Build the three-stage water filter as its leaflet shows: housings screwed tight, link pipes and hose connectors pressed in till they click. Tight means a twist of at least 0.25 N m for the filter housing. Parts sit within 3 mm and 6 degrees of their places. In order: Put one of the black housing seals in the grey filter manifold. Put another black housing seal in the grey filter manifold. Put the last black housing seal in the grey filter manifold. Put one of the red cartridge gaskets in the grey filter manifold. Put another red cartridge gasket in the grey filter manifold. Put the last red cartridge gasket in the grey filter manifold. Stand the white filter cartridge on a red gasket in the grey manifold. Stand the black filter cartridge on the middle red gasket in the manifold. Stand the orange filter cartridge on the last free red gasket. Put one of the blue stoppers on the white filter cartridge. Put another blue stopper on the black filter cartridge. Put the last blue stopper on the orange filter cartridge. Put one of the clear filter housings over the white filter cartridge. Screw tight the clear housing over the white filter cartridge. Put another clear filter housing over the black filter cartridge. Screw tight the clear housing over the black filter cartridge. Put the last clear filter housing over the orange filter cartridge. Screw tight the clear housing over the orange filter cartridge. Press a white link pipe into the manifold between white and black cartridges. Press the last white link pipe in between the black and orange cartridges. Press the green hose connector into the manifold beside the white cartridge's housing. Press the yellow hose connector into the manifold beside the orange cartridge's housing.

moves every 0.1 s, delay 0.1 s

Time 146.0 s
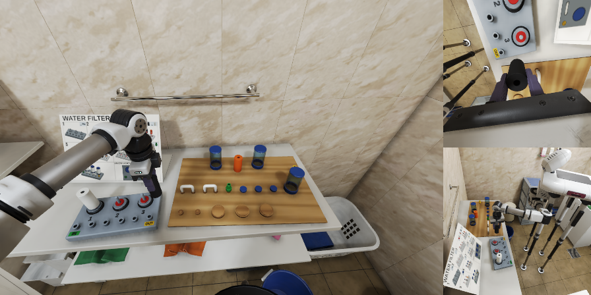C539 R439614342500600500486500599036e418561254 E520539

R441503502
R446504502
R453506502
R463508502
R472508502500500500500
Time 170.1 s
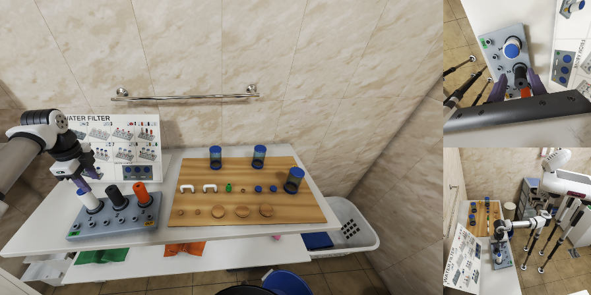C539 R395613342499600501489499599043e417566253 E520539

R560502508499505499500
R564505509500505499500e500503505
R566507510500505499500e500505509
R568509510500506500500
R568510510500506500500
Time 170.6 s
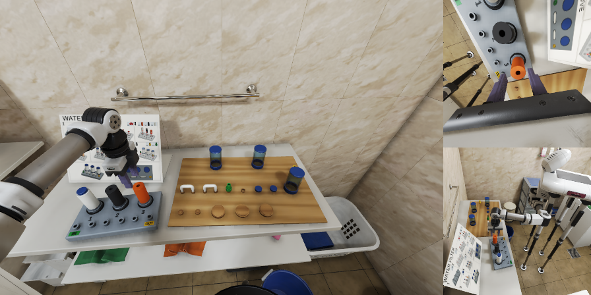C539 R428615346499600501498499600043e417566255 E520539

R568511510500506499500
R567512510500505499500
R567513510500505500500
R568514510500506500500
R567514510500506499500
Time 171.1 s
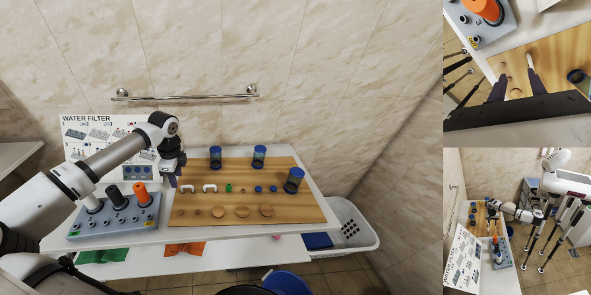C539 R464622351499600501508499600043e420566269 E520539

R567515510500505499500
R567516510500505499500
R567516510500506500500
R566516510500506500500
R564517510500505499500
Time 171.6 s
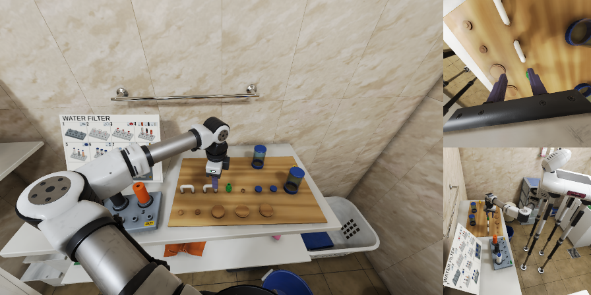C539 R499630356499600500519500598043e430568293 E520539

R562517510500505499500
R558516509500505500500
R552515508500504500500
R544514506500504499500
R536512505501503499500
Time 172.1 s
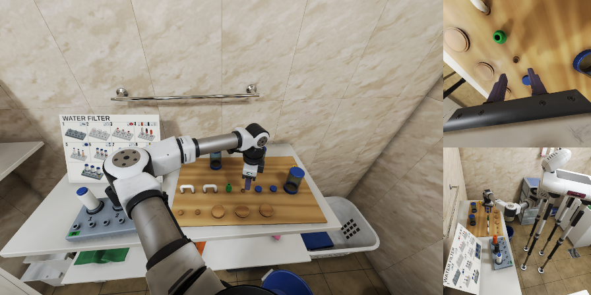C539 R530638361499600499527501596043e449571315 E520539

R526508504501502500500
R515505502
R506502501
R502501500
hold
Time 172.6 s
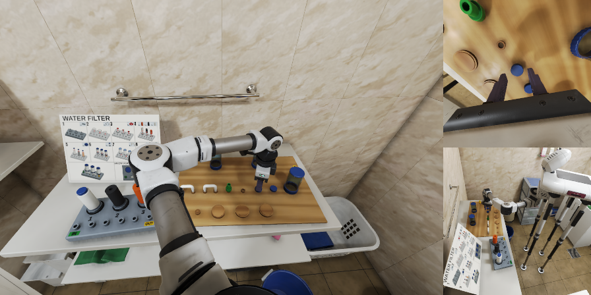C539 R540642362500600500529500596043e459574321 E520539

R500500500
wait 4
R499500500
hold
hold
hold
R501506500
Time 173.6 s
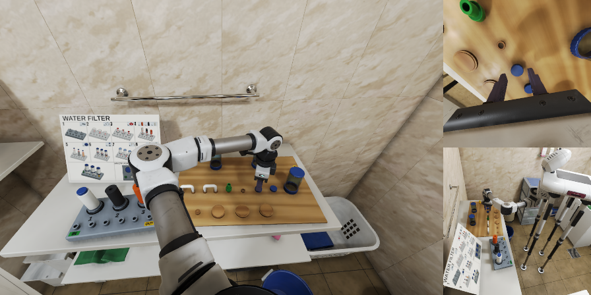C539 R539642362500600500529500596043e458574321 E520539

R502512499
R501514499
R501511500
R500508500
R500506500
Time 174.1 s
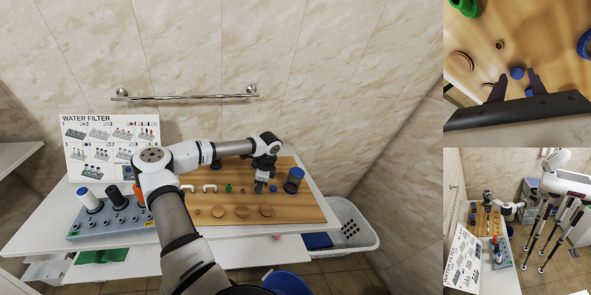C539 R540647362500600500529500596043e459576322 E520539

R500504500
hold
hold
R500500500500500500479
hold
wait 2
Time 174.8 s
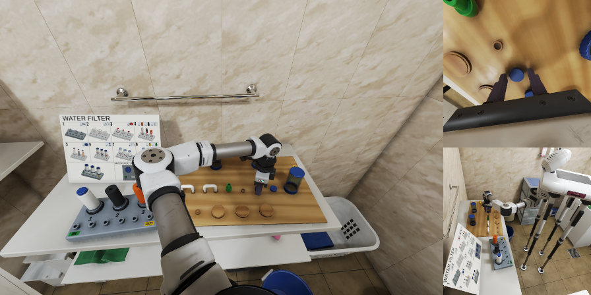C539 R540648362500600500529500596043e459577322 E520539

hold
hold
hold
hold
R499491500500500500492
R497482500e496494497
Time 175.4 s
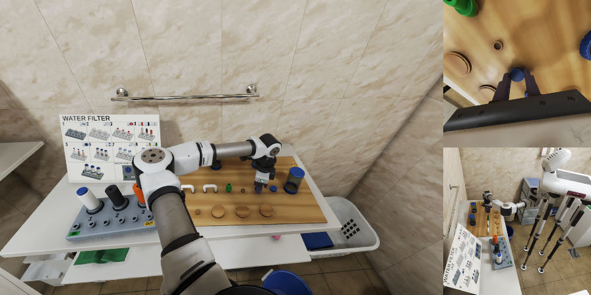C539 R540648362500600500529500596029e459577322 E520539

R488476498500499500500
R476475496500498500500
R463474495500497500500
R454475493499496500500
R446476492499495500500
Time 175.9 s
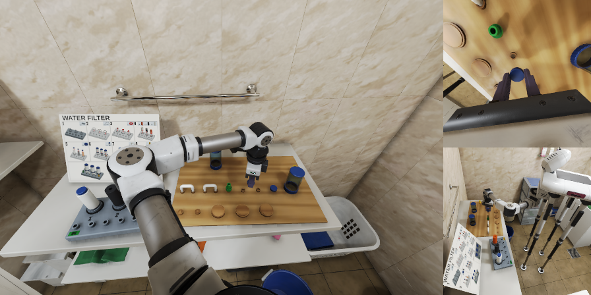C539 R528635360500600501526499597028e451571316 E520539

R440478492500494500500
R437480491500494500500
R435481490500494500500
R434482490499493501500
R433483490499493501500
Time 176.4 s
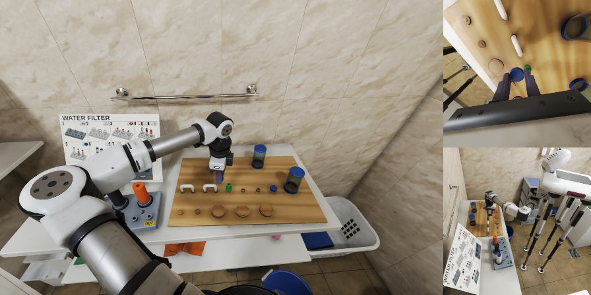C539 R495624356501600501516499599028e432566294 E520539

R433485491500494500500
R433486490500494500500
R433487490500493500500
R432489490500493501500
R432491490500493501500
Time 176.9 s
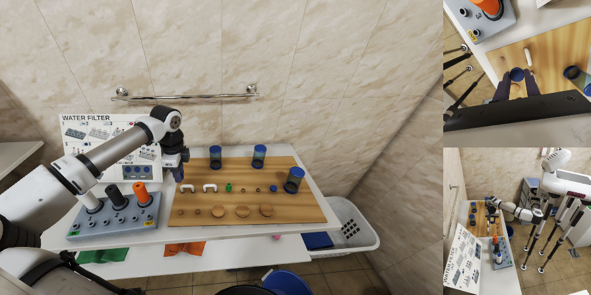C539 R460616351501600501503499600028e421564270 E520539

R432492491500494501500
R433495491500494500500
R435498491500494500500
R439500491500494500500
R444502492500494501500
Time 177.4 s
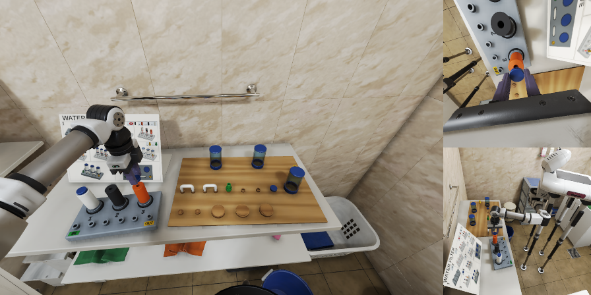C539 R424613346500600501492499600028e418564256 E520539

R453503493500495501500
R463504495500497501500
R477503497500498501500
R488502499
R495501500
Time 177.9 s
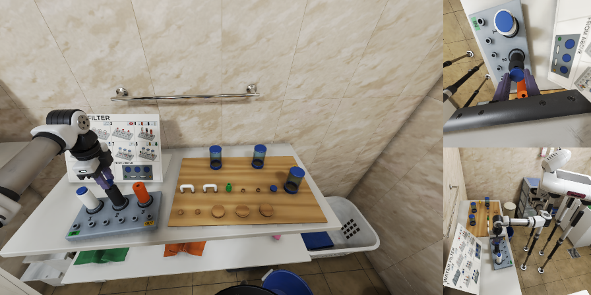C539 R404615343500600501486499599028e417566253 E520539

hold
hold
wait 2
R501505500
R502511499499499499500
R501513499
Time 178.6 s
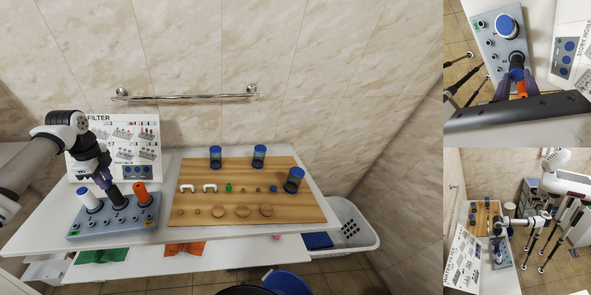C539 R404615343499600501486499599028e417567253 E520539

R501512500
R500508500
R500504500
hold
hold
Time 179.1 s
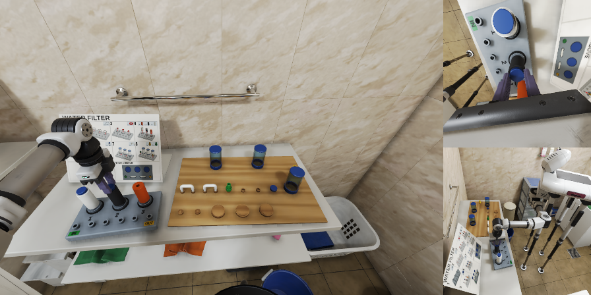C539 R404620343500600500485500599028e417569253 E520539

R500501500501500500515
hold
R500501500500500500500
hold
hold
hold
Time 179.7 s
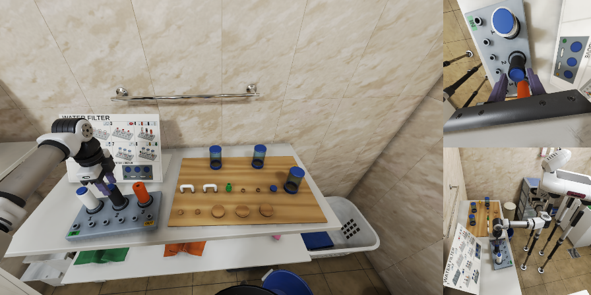C539 R404621343500600500485500599043e417569253 E520539

R500495500
R501487501
R507483501500501500500
R518484502500502500500
R531490504500503500500
